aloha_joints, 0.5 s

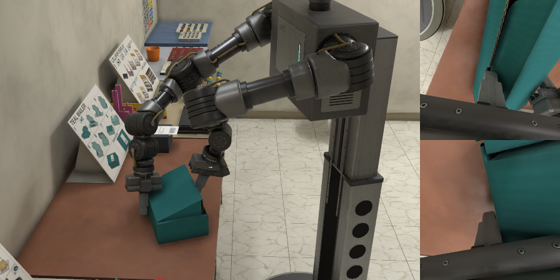R joints 63 3 -93 46 -53 -8 33, 594 -33 33, 10 26 -96, -99 -8 -12, 0. L joints 77 -7 -122 100 -62 -39 110, 412 -24 94, 34 -10 -93, 94 7 33, 0. Torso joints 869. Camera 680 1389 1006, -19 -87 -45, -98 22 -1
[1.343, -0.126, -2.127, 1.752, -1.087, -0.677, 1.917, 0.00, 1.098, 0.058, -1.631, 0.811, -0.926, -0.140, 0.567, 0.00, 0.869]

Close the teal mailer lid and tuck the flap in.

[1.453, -0.027, -1.962, 1.794, -1.125, -0.387, 1.845, 0.00, 1.087, 0.063, -1.634, 0.818, -0.900, -0.147, 0.557, 0.00, 0.868]
